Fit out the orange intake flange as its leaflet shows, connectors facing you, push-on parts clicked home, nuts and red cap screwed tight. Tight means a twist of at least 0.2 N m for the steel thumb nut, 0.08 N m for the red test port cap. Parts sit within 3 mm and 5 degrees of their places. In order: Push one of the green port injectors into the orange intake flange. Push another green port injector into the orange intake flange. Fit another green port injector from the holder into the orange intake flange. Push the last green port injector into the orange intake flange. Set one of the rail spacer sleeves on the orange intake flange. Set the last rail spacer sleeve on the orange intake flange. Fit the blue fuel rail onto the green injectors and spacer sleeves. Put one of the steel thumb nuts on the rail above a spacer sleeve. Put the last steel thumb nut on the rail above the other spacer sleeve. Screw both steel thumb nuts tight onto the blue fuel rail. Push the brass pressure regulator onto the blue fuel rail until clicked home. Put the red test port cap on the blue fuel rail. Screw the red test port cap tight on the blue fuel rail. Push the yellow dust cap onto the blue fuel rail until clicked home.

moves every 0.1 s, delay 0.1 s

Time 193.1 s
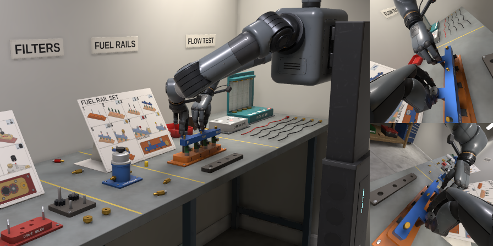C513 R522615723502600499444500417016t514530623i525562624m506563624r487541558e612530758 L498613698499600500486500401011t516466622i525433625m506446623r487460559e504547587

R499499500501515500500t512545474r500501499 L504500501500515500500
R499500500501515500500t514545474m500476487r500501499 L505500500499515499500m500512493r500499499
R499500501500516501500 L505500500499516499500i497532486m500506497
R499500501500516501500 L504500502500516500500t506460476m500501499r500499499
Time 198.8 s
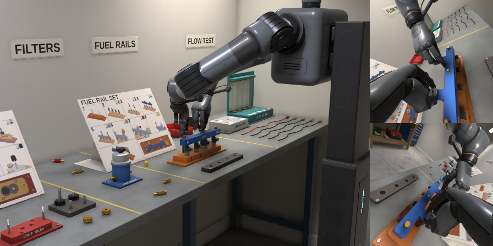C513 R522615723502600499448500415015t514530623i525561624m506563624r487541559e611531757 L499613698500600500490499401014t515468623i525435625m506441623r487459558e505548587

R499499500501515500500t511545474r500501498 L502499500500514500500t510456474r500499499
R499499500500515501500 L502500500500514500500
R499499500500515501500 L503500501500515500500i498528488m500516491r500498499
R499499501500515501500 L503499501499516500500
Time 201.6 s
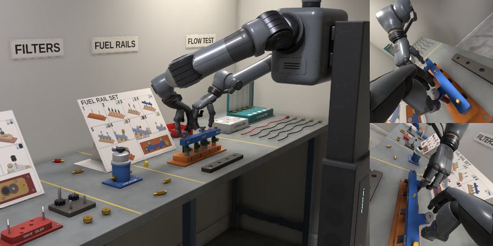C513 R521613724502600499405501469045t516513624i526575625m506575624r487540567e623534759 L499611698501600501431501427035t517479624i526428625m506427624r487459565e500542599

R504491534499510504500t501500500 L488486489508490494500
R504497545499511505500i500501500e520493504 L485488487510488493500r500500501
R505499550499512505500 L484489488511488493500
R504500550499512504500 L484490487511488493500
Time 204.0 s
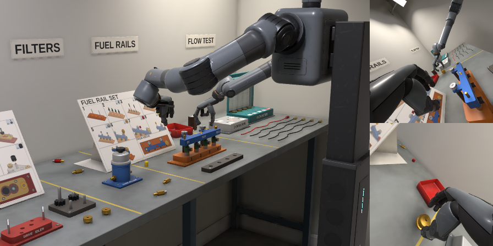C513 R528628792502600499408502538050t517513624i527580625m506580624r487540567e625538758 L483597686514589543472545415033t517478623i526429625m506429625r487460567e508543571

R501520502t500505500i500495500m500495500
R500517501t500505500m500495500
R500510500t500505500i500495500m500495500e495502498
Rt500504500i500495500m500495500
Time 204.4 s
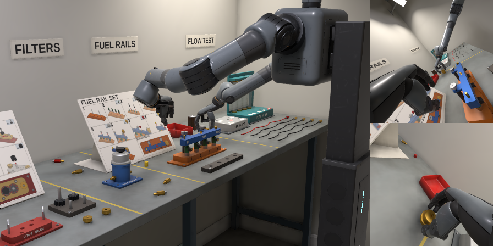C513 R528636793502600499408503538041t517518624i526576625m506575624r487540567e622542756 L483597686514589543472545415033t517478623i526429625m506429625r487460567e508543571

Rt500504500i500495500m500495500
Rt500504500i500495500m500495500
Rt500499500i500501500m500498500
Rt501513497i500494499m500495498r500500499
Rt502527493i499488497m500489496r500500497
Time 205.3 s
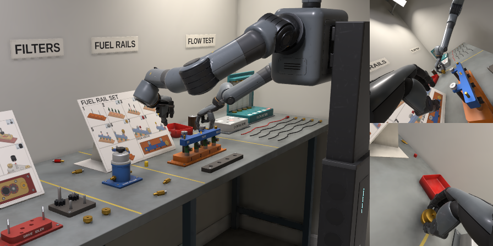C513 R528636793502600499408502538031t516523623i526571625m506570624r487540563e622542756 L483597686514589543472545415033t517478623i526429625m506429625r487460567e508543571

R500488498r500500497
R500476497r500500497
R501463494
R502454490t506535487r500501498
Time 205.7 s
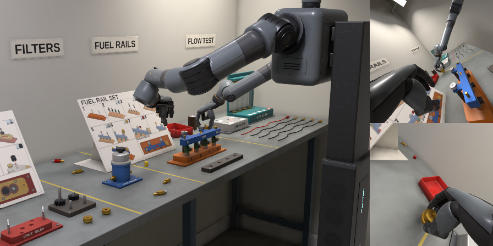C513 R528631792502600499408502538031t515523623i526571625m506570624r487540560e624540757 L483598686514589543472545415033t517478623i526429625m506429625r487460567e508543571

R503450485
R503452479
R504462468r500501499
R505473458e516487503
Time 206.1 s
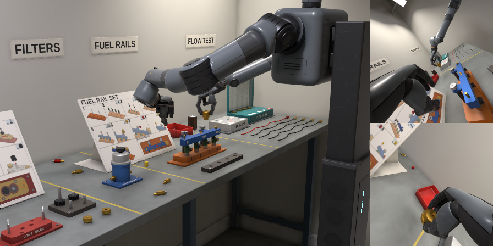C513 R529611786502600499408502538031t516523623i526571625m506570624r487541558e634530761 L483597686514589543472545415033t517478623i526429625m506429625r487460567e508543571

R507485451e513494501
R507494448e510502499
R508500447e507509497
R507500447e504510497
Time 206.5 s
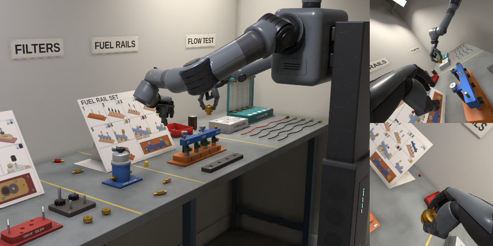C513 R531603766502600500408502538031t516523623i526571625m506570624r487542557e640528761 L483597686514589543472545415033t517478623i526429625m506429625r487460567e508543571

R507500447e501511497
R507500447e498512497
R507500449
R507501453
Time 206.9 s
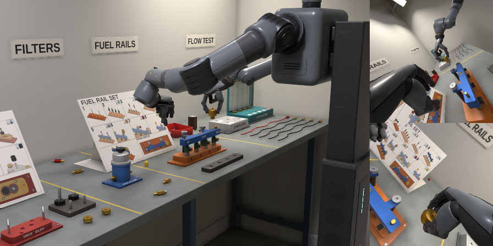C513 R534602743502600500408502539031t516523623i526571625m506570624r487542557e640533760 L483597686514589543472545415033t517478623i526429625m506429625r487460567e508543571

R505503466
R503506480
R501506490
R500503496
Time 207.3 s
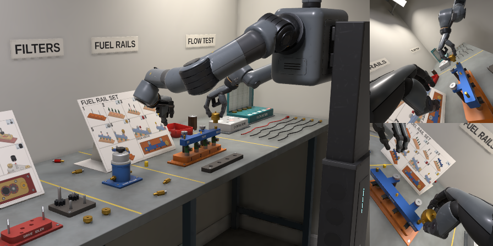C513 R536603727502600500408502539031t516523623i526571625m506570624r487542557e638539758 L483597685514589543472545415033t517478623i526429625m506429625r487460567e508543571

hold
hold
hold
R501503499
R502507499
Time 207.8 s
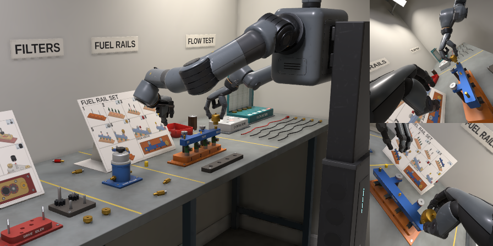C513 R536604726502600499408502538031t516523623i526571625m506570624r487542557e638540758 L483597686514589543472545415033t517478623i526429625m506429625r487460567e508543571

R502508499
R501507499t507535487r500501499
R500509500
R501512500
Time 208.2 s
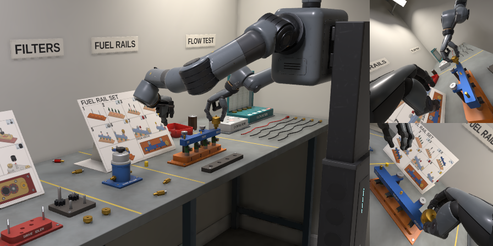C513 R536607726502600499408502538031t516523623i526571625m506570624r487542557e638541757 L483597686514589543472545415033t517478623i526429625m506429625r487460567e508543571

R500512499
R501513498499499500500
R501517498
R501520498499500499500t503536487i498481495
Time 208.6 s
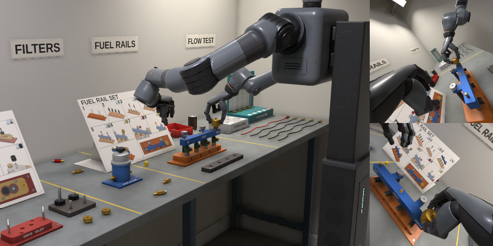C513 R536610726500600500407500538031t517523623i526571624m506569624r486543556e638543756 L483597686514589543472545415033t517478623i526429625m506429625r487460567e508543571

R500520497
R501518497 L496502501
R501513498e499501500
R501506498
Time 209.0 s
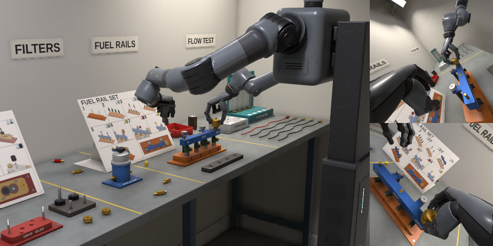C513 R536610726500600500408500538031t516522623i526570624m506569624r486543556e638544756 L484597685514589543472545415033t517478623i526429625m506429625r487460567e508543571

R501500498
R501496498
R501495498
hold
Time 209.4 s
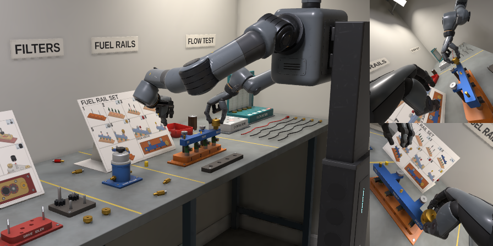C513 R536609727502600499408502539031t516523623i526570625m506570624r486543556e638542757 L483598686514589543473545415033t517478623i526429625m506429625r487460567e508543571

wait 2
R500497497t503527492i499485496m500486495
R500498497t501509498i500495499m500495498
Rt500499500i500501500m500501500
Rt500499500i500501500m500501500
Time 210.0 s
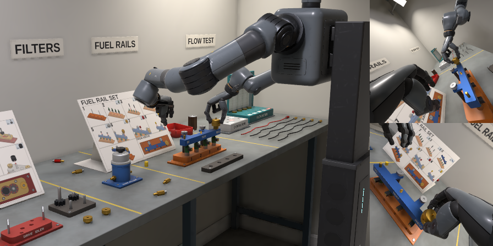C513 R536609727501600499408501538031t516522623i526571625m506570625r486543556e638542757 L483597686514589543472545415033t517478623i526429625m506429625r487460567e508543571

Rt500499500i500502500m500501500
Rt500498500i500502500m500501500
Rt500494500i500505500m500505500r500499502
Rt501491500i501508500m500510499r500499505
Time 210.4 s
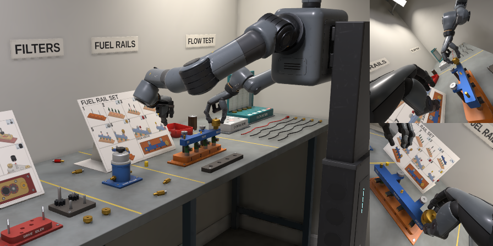C513 R536609726501600499408502538036t516521623i526574625m506573625r486543556e638542757 L483597686514589543472545415033t517478623i526429625m506429625r487460567e508543571

Rt501493500i500505500m500510499r500499505
Rt501497500m500504500r500499505
Rm500499500r500499505
R500493502500498501500m500497500r500499504 L500492500
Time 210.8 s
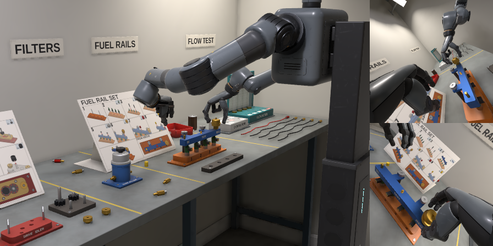C513 R536609726501600499407502538052t517513624i527580625m506583624r487542562e638542757 L483597685514589543472545415033t517478623i526429625m506429625r487460567e508543571

R500483504501494503500r500499503 L501482500
R500475507502490505500 L501477500
R500470510502487506500r500500501 L500478500
R500468512501485507500 L501485501
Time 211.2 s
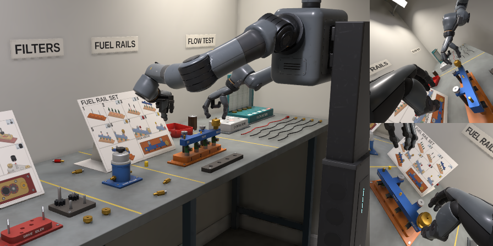C513 R536603728497600500405497530051t517513624i527580625m506580624r487540566e641537758 L483591685514589543473545415033t517478623i526429625m506429625r487460567e507540569

R499466513501484508500 L500494500
R499466514501484508500e518462505 L500499500
R499466514500484508500
R499466513499484507500
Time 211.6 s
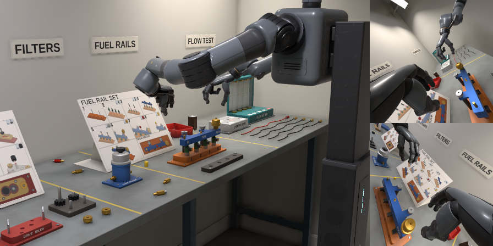C513 R535586734484599500401484503051t517513624i527580625m506580624r487540566e651519761 L483587686514589543472545415033t517478623i526429625m506429625r487460567e507538569

R500467513499484507500
R500471512499486507500
R499477510499489505500
R499481509499491504500
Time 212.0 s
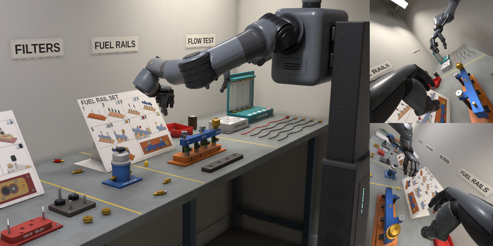C513 R534574739475597495405474484051t517513624i527580625m506580624r487540566e654507760 L483587686514589543472545415033t517478623i526429625m506429625r487460567e507538569

R499483508499492504500
R500484508499493503500
R500485507499493503500
R500484506498492503500
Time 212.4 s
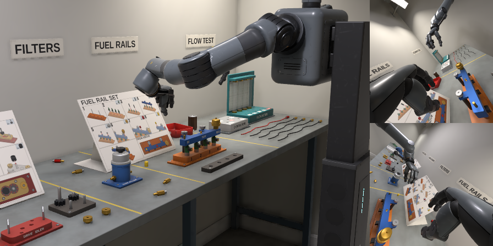C513 R534566743470595490409468472051t517513624i527580625m506580624r487540566e653497759 L483587686514589543472545415033t517478623i526429625m506429625r487460567e507538569

R500485505498492503500
R499481507498490503500e500511502
R499475511497487504500
R499474510496488505500
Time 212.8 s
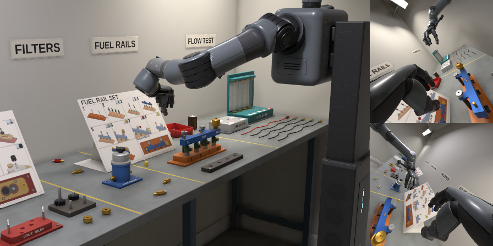C513 R533559745467593483416463462051t517513624i527580625m506580624r487540566e654498759 L483587686514589543472545415033t517478623i526429625m506429625r487460567e507538569

R499479507497490505500
R500488505498494503500
hold
hold
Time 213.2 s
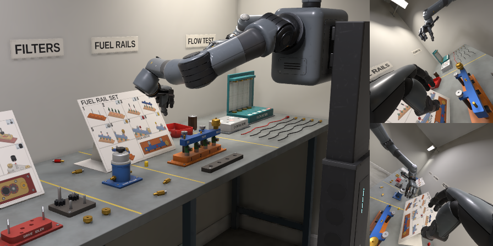C513 R533549748463589474425455452051t517513624i527580625m506580624r487540566e653502760 L483587686514589543472545415033t517478623i526429625m506429625r487460567e507538569

hold
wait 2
R500501500
hold
hold
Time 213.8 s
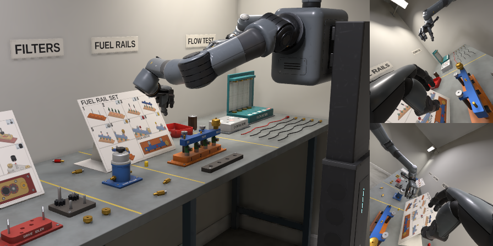C513 R533550749463589473425455452051t517513624i527580625m506580624r487540566e652502760 L483587686514589543472545415033t517478623i526429625m506429625r487460567e507538569

hold
B504500506
B514500519
L498501500 B527501536
R493502501 L494503500 B538501546
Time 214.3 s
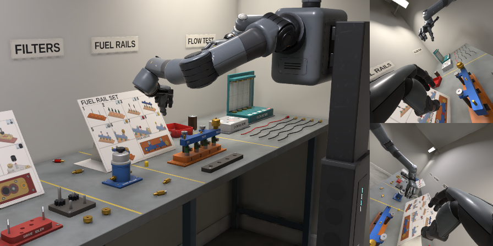C513 R529549747463589472427454450051t517513624i527580625m506580624r487540566e646502763 L481587683512589543475545414033t517478623i526429625m506429625r487460567e507538567

B545502552
R494503501500499499500 B547502556
B544501556
L503498498 B537501546
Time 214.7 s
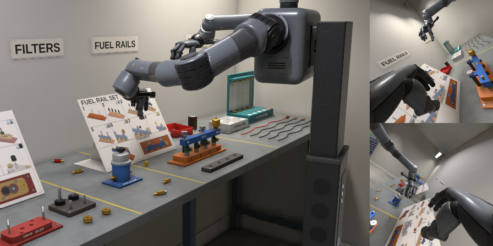C513 R492550740470589466437455437051t517513624i527580625m506580624r487540566e607502776 L456588668505589545491545411033t517478623i526429625m506429625r487460567e505538559

B527500533
B514500517
L504498501 B502499507
R506498503500501501500 B498499515
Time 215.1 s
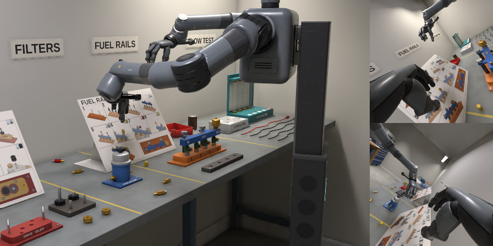C513 R470550733474589463444455430050t517513624i527580625m506580624r487540566e582502781 L443588657501589545500545411033t517478623i526429625m506429625r487460567e503538554

R505498501 B498499533
B498499551
L496502495 B497499563
R496501495501499499500 B497499569
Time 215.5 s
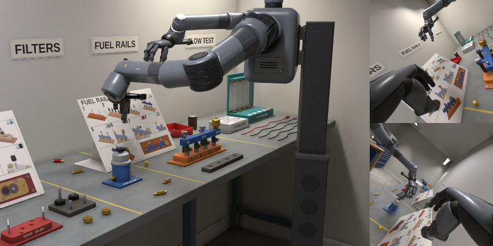C513 R466550721477589461451454426050t517513624i527580625m506580624r487540566e566502779 L445587643495589545509545411033t517478623i526429625m506429625r487460567e517538544

B498499571
B498499571
B497499567
B497499561
